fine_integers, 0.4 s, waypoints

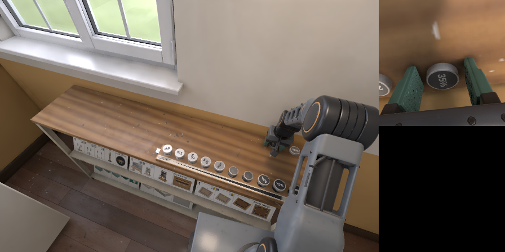R 570 -72 16, 12 -1 -99, 10 100 0, 58. Base. Camera 14 186 718, 62 16 -77, 25 -97 0
57012,-7193,1598,1470,30145,-47,5771,0,0,0

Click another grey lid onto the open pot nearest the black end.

56978,-7214,1589,1453,30153,-42,3087,-3,0,0
